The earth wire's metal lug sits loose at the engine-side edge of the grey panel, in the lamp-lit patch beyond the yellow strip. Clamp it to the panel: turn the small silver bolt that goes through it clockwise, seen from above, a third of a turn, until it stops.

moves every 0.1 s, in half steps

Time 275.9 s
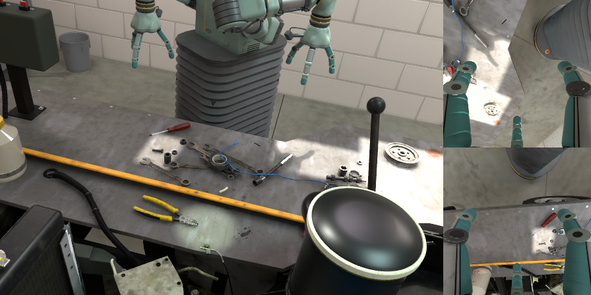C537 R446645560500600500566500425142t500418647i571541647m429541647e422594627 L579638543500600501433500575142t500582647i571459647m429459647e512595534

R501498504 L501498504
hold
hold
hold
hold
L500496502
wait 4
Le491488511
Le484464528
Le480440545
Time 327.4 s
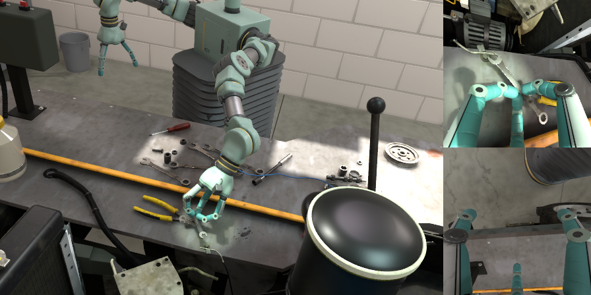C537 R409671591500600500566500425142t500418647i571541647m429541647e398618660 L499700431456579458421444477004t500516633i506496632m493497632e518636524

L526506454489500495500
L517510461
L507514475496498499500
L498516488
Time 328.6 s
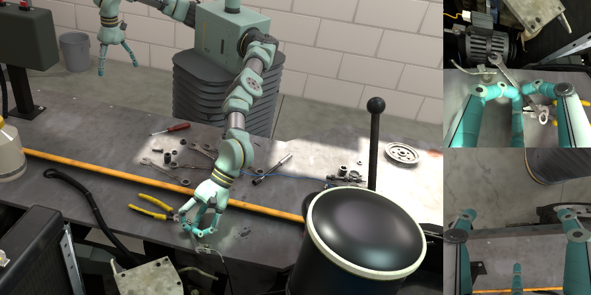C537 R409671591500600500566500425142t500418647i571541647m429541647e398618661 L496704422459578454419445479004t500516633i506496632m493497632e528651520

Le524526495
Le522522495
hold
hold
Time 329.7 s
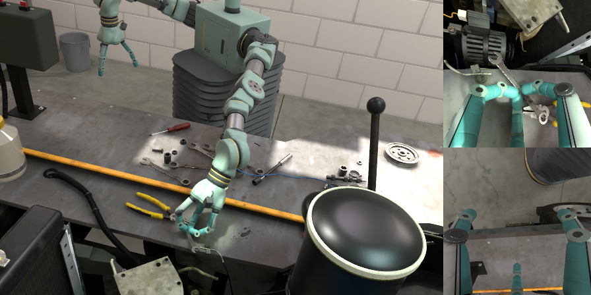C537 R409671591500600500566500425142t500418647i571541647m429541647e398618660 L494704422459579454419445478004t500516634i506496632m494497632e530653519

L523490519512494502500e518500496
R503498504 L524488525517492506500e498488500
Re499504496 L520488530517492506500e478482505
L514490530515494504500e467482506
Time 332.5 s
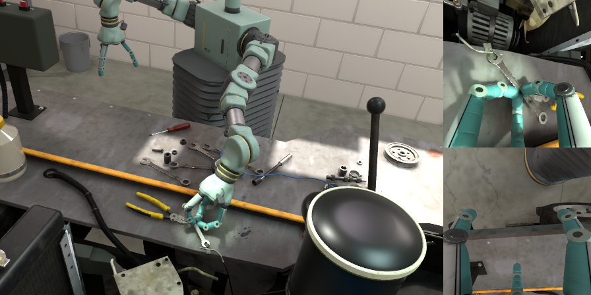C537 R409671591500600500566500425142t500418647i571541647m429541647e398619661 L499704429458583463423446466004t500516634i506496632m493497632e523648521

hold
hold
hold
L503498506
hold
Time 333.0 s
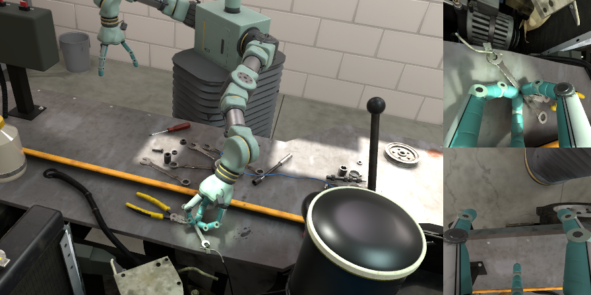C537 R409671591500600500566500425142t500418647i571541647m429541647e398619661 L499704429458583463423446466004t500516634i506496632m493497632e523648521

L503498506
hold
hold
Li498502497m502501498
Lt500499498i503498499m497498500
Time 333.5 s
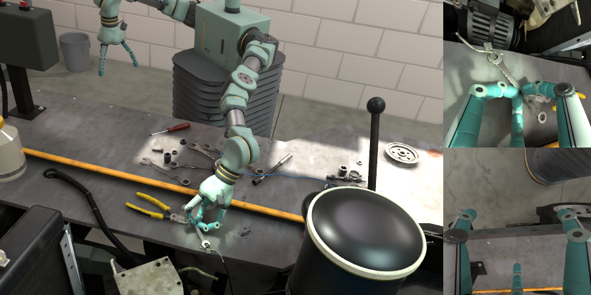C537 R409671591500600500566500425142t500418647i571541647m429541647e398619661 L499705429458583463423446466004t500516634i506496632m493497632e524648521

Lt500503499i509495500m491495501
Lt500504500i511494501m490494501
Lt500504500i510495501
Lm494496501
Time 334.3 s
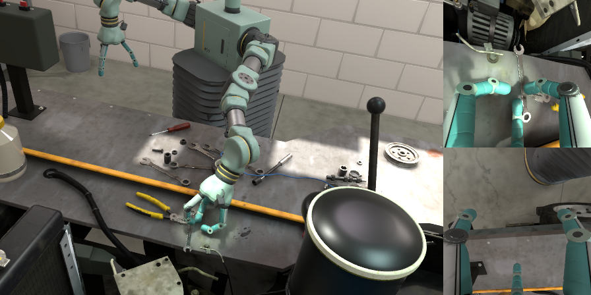C537 R409671591500600500566500425142t500418647i571541647m429541647e398619660 L499704429458583463423446466024t500520632i518490632m483491632e524649521

L501494506m497497502
hold
L501492506
hold
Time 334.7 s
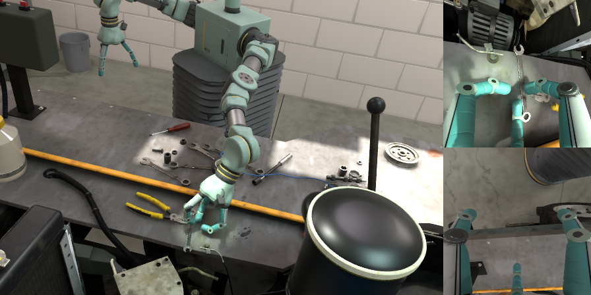C537 R409671591500600500566500425142t500418647i571541647m429541647e398619660 L499704429458583464423446466025t500520632i518490632m481489633e524648521

L501492506
Lm500499501
Lm501501500
Lm502502499
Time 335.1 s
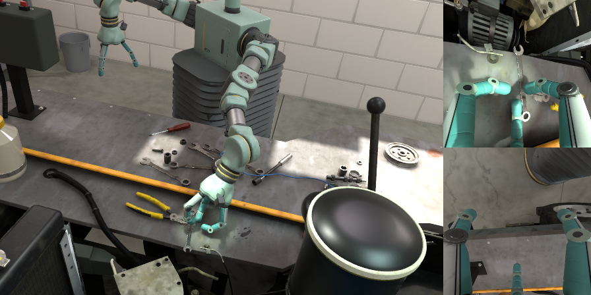C537 R409671591500600500566500425142t500418647i571541647m429541647e398619661 L499704429458583463423446466026t500520632i518490632m481489633e524648521

hold
hold
L501490506t500509500i508496500m493496500
L501486506t500514503i515491506m485492506
L503480506t500518511i521488514m479488514
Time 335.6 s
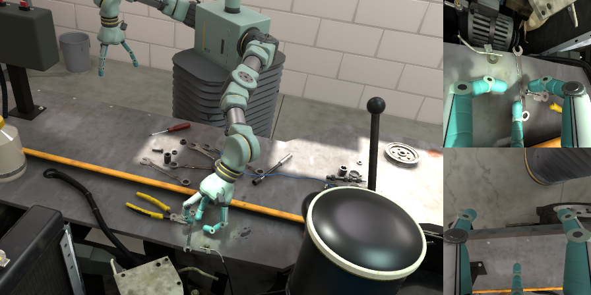C537 R409671591500600500566500425142t500418647i571541647m429541647e398619661 L499703429458583463423446466038t500528633i523487634m477487634e524648521

L503478506500498500500t500522513i519489512m481489512
L503476506502490500500i513492508m486491508
L503482506504480499500m486490504
L501482506506472497500t500504501i503498501m487491503
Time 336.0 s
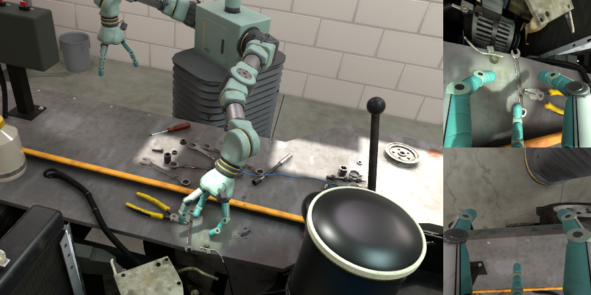C537 R409671591500600500566500425142t500418647i571541647m429541647e398619660 L500699429460584462426447460081t500549647i543475647m459477646e523645522

L503482506506470497500t500501500m489492502
L503480506506468497500t500501500m491493501
L507480505506468499500m495496500
L509480505506470499500m503502499
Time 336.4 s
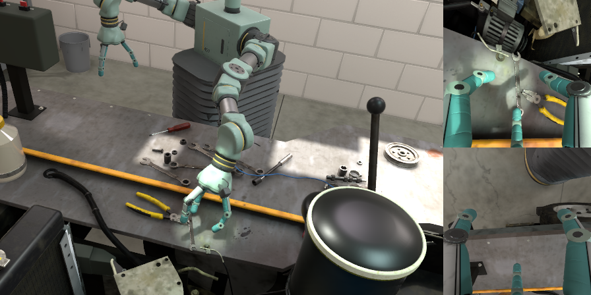C537 R409671591500600500566500425142t500418647i571541647m429541647e398619660 L500697429469586459433449445090t500550647i543475647m450470648e517643524

L513482504508470499500m506504499
L513488506508470499500m506504499
L515492506508470499500
L515498506506470499500
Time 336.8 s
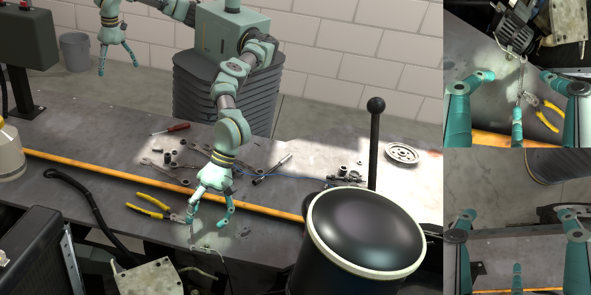C537 R409671591500600500566500425142t500418647i571541647m429541647e398619660 L503695429476588458444452432085t500550647i543475647m456474647e516642524

L517500506506470497500
L515504504506470497500
L515504504506470497500
L513504504506476499500
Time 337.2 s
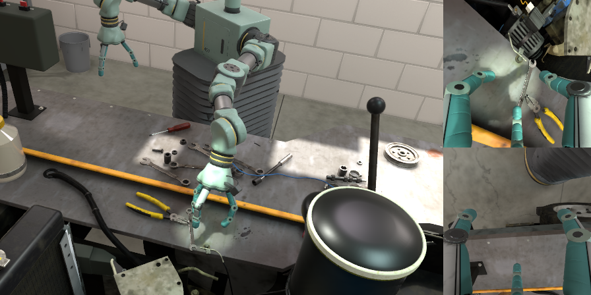C537 R409671591500600500566500425142t500418647i571541647m429541647e398619660 L505696429484589458454455423085t500550647i543475647m456474647e515644525

L513504506504484499500
L509502507502492500500
hold
hold
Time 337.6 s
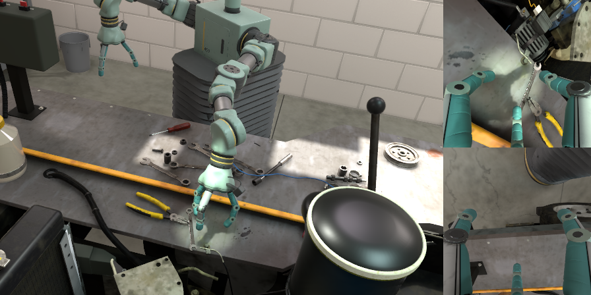C537 R409671591500600500566500425142t500418647i571541647m429541647e398619660 L507698429487590458460457419085t500550647i543475647m456474647e515644524

hold
L500500498502500500500
L502508498506500499500
L504512501506500497500
L503512508
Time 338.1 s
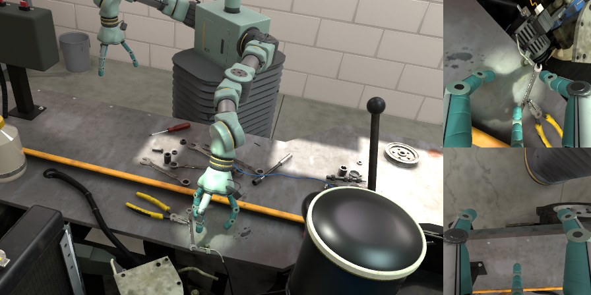C537 R409671591500600500566500425142t500418647i571541647m429541647e398619660 L507699428488591461460459418085t500550647i543475647m456474647e523646521

L494506517
L491500523500500500500
L488496528
L488496528
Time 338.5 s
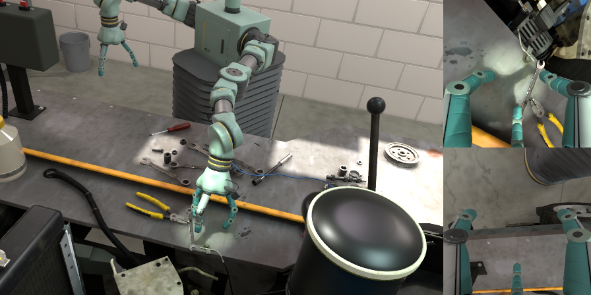C537 R409671591500600500566500425142t500418647i571541647m429541647e398619661 L505700430488591461459460418085t500550647i543475647m457475647e516646524

L488496528
L488496528
L485496526
L481496523
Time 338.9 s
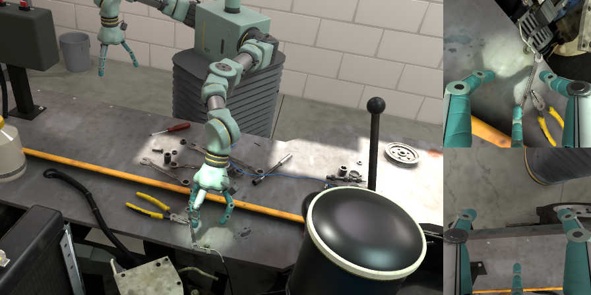C537 R409671591500600500566500425142t500418647i571541647m429541647e398619660 L504700433488591461459460418085t500550647i543475647m457475647e508645528

L478496515
L477496509
hold
L491498505
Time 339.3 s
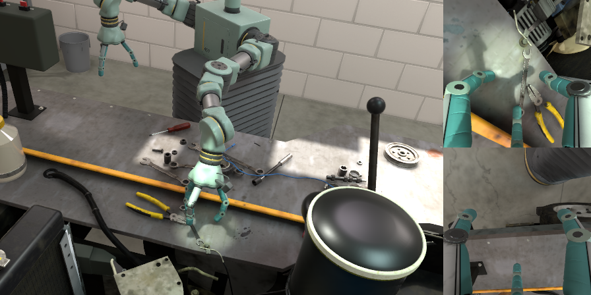C537 R409671591500600500566500425142t500418647i571541647m429541647e398619660 L500700435488591461459460418085t500550647i543475647m457475647e506645529

hold
hold
L501496504
hold
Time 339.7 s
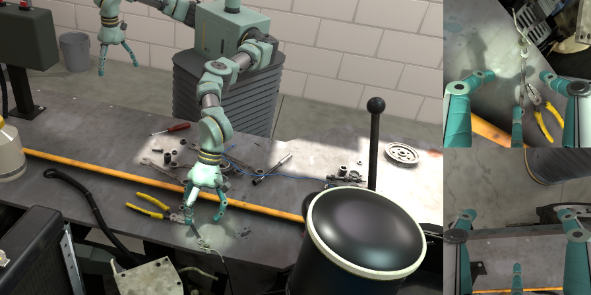C537 R409671591500600500566500425142t500418647i571541647m429541647e398619660 L499700435488591461459460418084t500550647i543475647m457475647e506645529

hold
hold
L502496502
L502496500m499500500
hold
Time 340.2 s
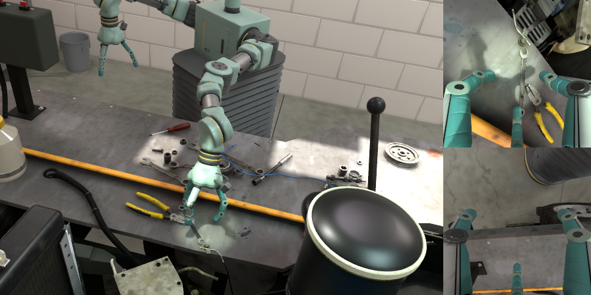C537 R409671591500600500566500425142t500418647i571541647m429541647e398619660 L499700435488591461459460418085t500551647i543475647m456475647e506645529

hold
hold
L504484501
L507472495496500501500
L509460479486500504500
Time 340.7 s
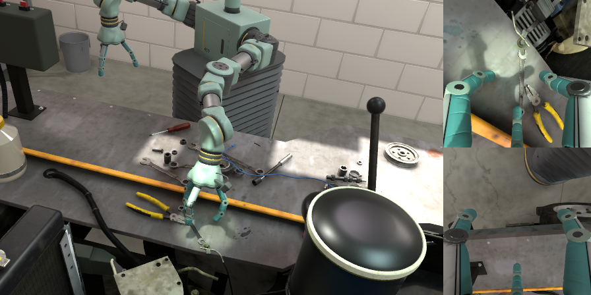C537 R409671591500600500566500425142t500418647i571541647m429541647e398619660 L500699434488591461459460418085t500551647i543475647m456475647e507644528

L513458464475500507500
L515464446465500511500
L517472433459500513500
L517488429459500513500
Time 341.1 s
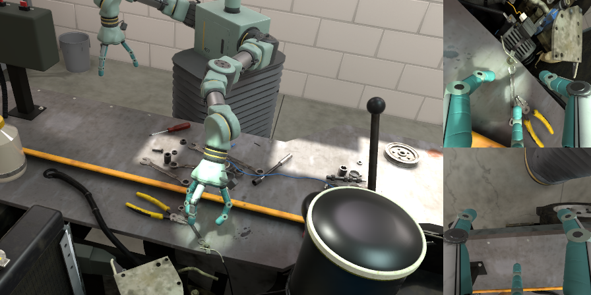C537 R409671591500600500566500425142t500418647i571541647m429541647e398619660 L501693427484585449461447424085t500551647i543475647m456475647e508643528

L515502433463500513500
L513516448473500508500
L509522464
L508524481
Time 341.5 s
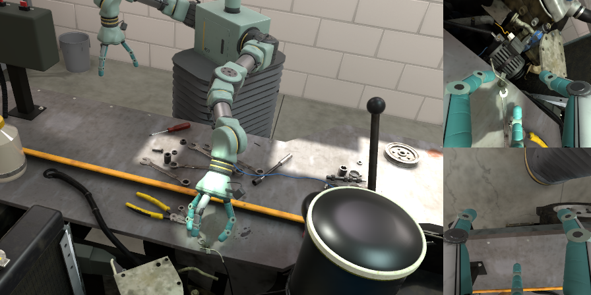C537 R409671591500600500566500425142t500418647i571541647m429541647e398619660 L504695415479572434465431436085t500551647i543475647m456475647e514648525

L505522493
L510514503502500500500
L513506510506500499500
L520498513508500499500
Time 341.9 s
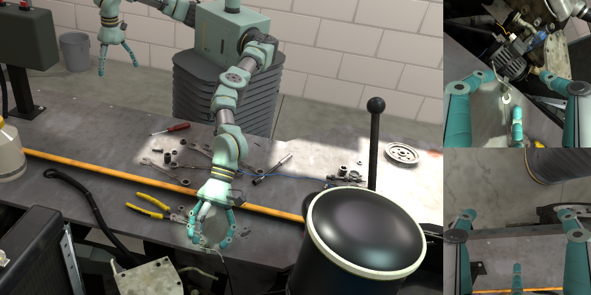C537 R409671591500600500566500425142t500418647i571541647m429541647e398619661 L505698413479572434465432436085t500551647i543475647m456475647e518651523

L526496517508500497500
L531496518512500496500
L533498522514500496500
L536498526517500494500
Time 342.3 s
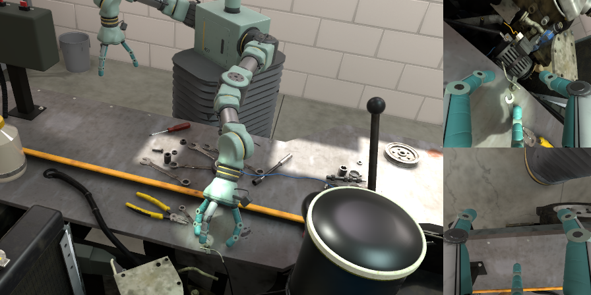C537 R409671591500600500566500425142t500418647i571541647m429541647e398619661 L509698415481577439464436432085t500551647i543475647m456475647e519649522

L534498530519500493500
L534498532519500493500
L531498534519500493500
L527498537519500493500
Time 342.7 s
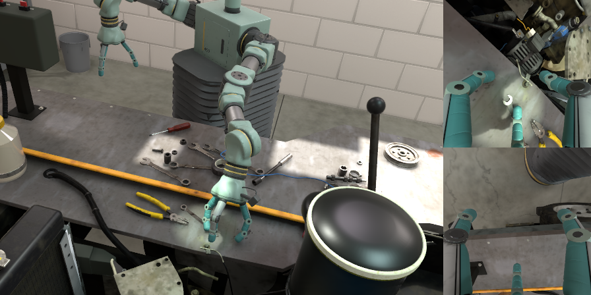C537 R409671591500600500566500425142t500418647i571541647m429541647e398619661 L515699420483583447462445426085t500551647i543475647m456475647e522648522

L523498537519500493500
L519498536518500496500
L516498532516500496500
L511498525
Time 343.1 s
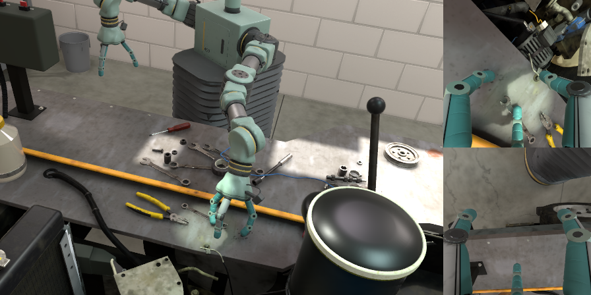C537 R409671591500600500566500425142t500418647i571541647m429541647e398619661 L518700425486589456460455420085t500551647i543475647m456475647e522647522

hold
hold
L499496506
hold
hold
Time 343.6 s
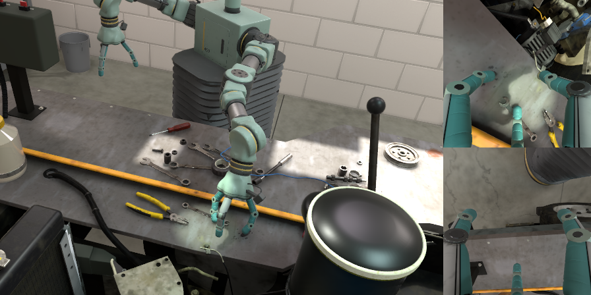C537 R409671591500600500566500425142t500418647i571541647m429541647e398619661 L519700426487590458460457419085t500551647i543475647m456475647e522646522

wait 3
L499498506
hold
hold
L501496506m500499500
hold
hold
L495486507
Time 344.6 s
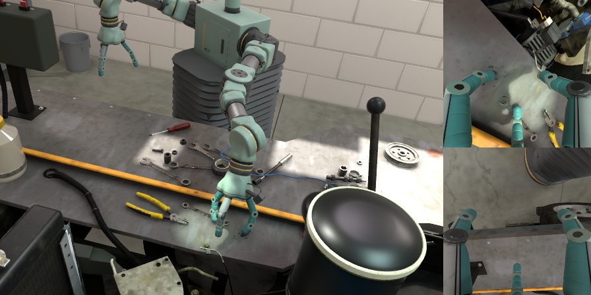C537 R409671591500600500566500425142t500418647i571541647m429541647e398619661 L519700427487590458460457419085t500551647i543475647m456475646e522646522

L487476508
L470468516504500497500
L457468526507502495500
L440474538511504494500
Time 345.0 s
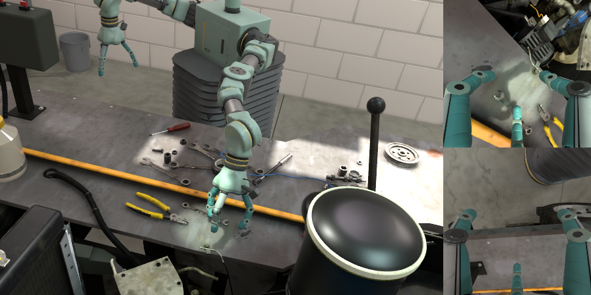C537 R409671591500600500566500425142t500418647i571541647m429541647e398619661 L515696428487591460459459419085t500551647i543475647m457475646e520644523

L429484546511504494500
L429494546511504494500
L439502542509502495500
L452508535508502497500
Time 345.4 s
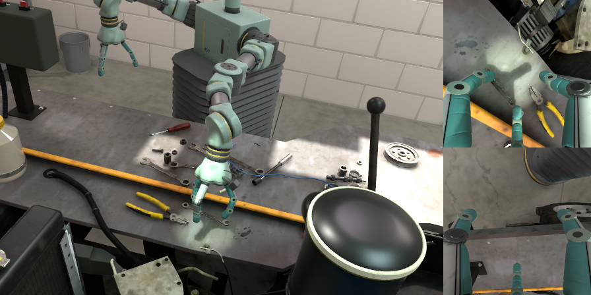C537 R409671591500600500566500425142t500418647i571541647m429541647e398619661 L504695435490594466456465417085t500551647i543475647m457475646e513643525

L464510529
L475512522
L480514517
L489512511
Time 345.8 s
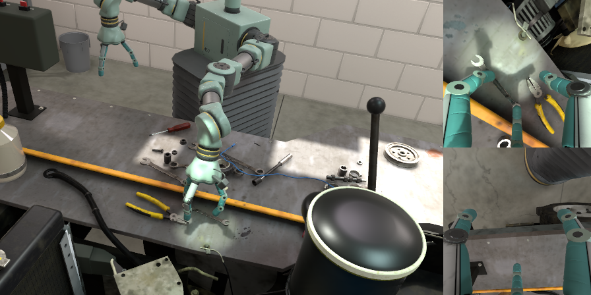C537 R409671591500600500566500425142t500418647i571541647m429541647e398619660 L498698438490594468455467417085t500551647i543475647m457475646e508645528

L493510509
L496506503498500500500
L498502498496500501500
L497498490494500501500
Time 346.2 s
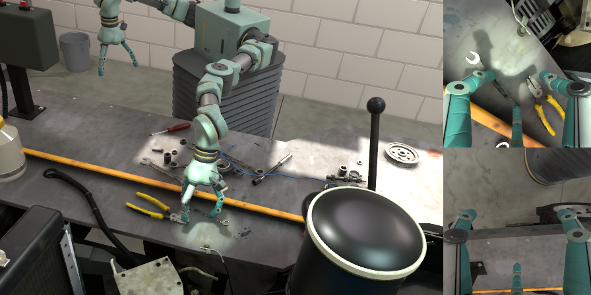C537 R409671591500600500566500425142t500418647i571541647m429541647e398619660 L497700438490594467455466417085t500551647i543475647m457475646e507646528

L496496486492500503500
L494496485492500503500
L494496485490500503500
L495492491
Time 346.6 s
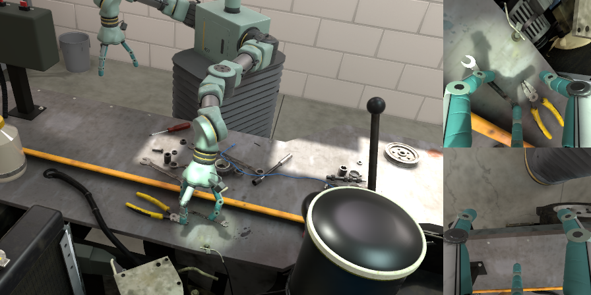C537 R409671591500600500566500425142t500418647i571541647m429541647e398619660 L496699435488593464456463418085t500551647i543475647m457475646e510646527

L500486498
L505474505502496500500
L509462509504494501500
L510468511504494501500
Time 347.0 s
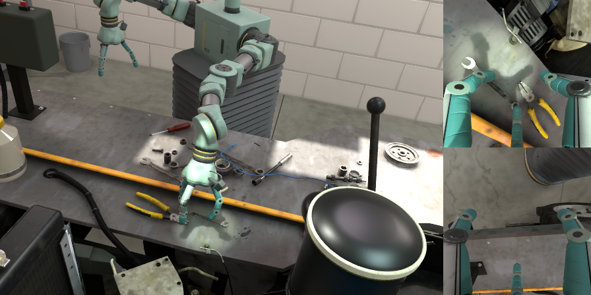C537 R409671591500600500566500425142t500418647i571541647m429541647e398619660 L496697434488592463457462418085t500551647i543475647m457475646e511645526

hold
L503490508502498500500
hold
hold
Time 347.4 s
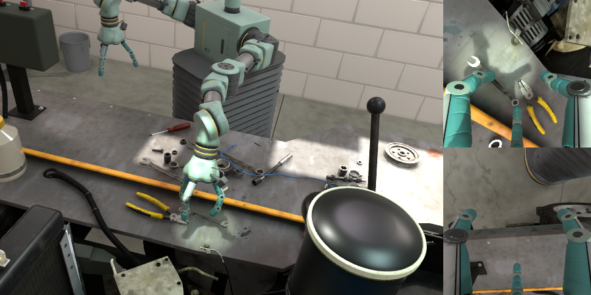C537 R409671591500600500566500425142t500418647i571541647m429541647e398619660 L497695435489593464459463417085t500551647i543475647m457475646e512644526

hold
hold
L503498510500498500500t500492498i493504498m507504498
L504502512502498500500t500488493i490506493m510506493
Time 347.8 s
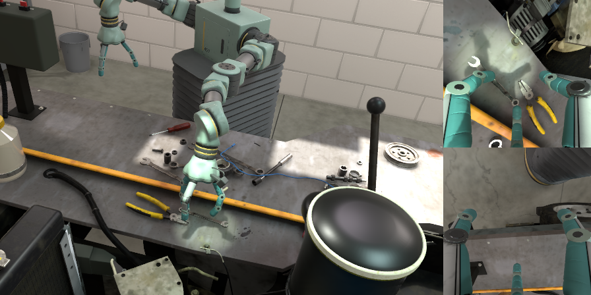C537 R409671591500600500566500425142t500418647i571541647m429541647e398619660 L497694434489593465459463416085t500550647i543475647m457475646e512644526

L504504514504496499500t500488492i490506492m510506492
L506506513506496499500t500489490i488507488m512507488
L508504513506494499500t500488492i490506492m511506492
L508504513506494499500i490506494m510506494
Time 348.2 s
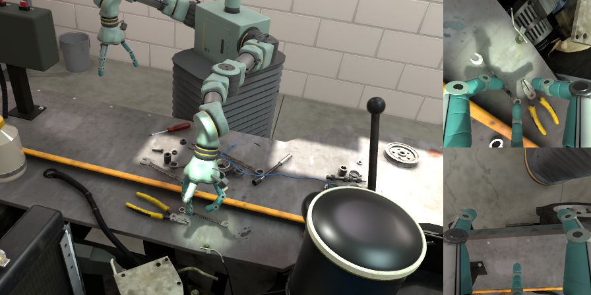C537 R409671591500600500566500425142t500418647i571541647m429541647e398619660 L498696436490594467461466414048t500533635i528484635m473484634e513644525

L506504515506496499500i491505498m509505498
L506504515506496501500t500498499i495503499m505503499
L506506515506496501500t500498499i496502500m504503500
L506506515506494499500t500495499i498501500
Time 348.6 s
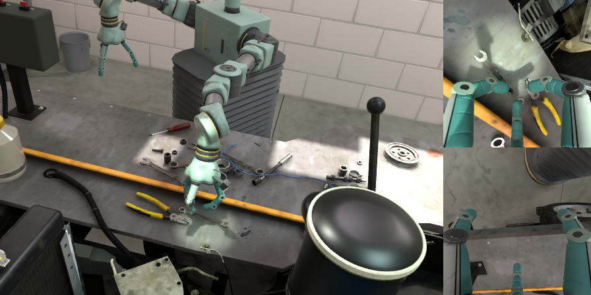C537 R409671591500600500566500425142t500418647i571541647m429541647e398619660 L499697437491595470464469412033t500527633i520488633m480489632e514645525

L508506513506494499500t500497500i499500500m500501500
L508504513506496499500t500496499i497502498m502501498
L508504515506496499500t500498500i499501500m501500500
L506504515506496499500t500499499i498501499m502501499
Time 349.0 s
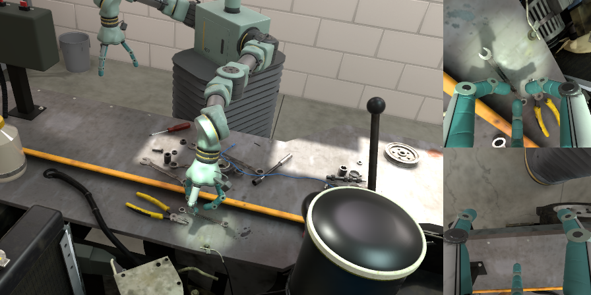C537 R409671591500600500566500425142t500418647i571541647m429541647e398619660 L500699438492596474466473410026t500522632i518490632m482490632e516645524

L506506515506494499500t500498499i496502498m505503498
L506506515506494501500t500499500i499500500m501500500
L508506515506496501500t500499501i502499501m498499501
L508506515506496499500i503499502m497498502
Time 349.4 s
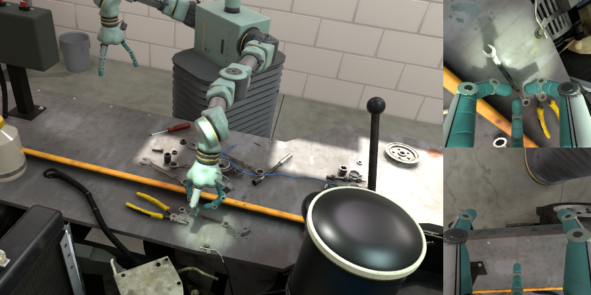C537 R409671591500600500566500425142t500418647i571541647m429541647e398619660 L500700439493597476468475408022t500521632i516491631m485491631e519646523

L506512513
L504518512502498500500
L503522510
L501520510
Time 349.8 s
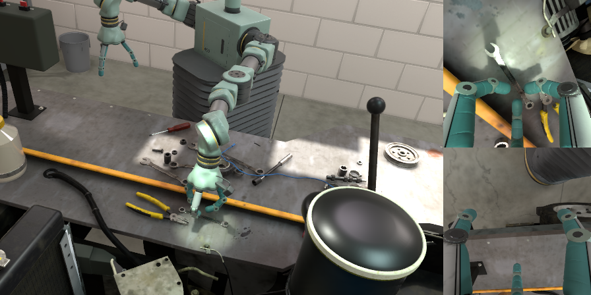C537 R409671591500600500566500425142t500418647i571541647m429541647e398619660 L501703440493597479470478407026t500521633i518490633m482490633e521648522

L501518508
L501516508
hold
hold
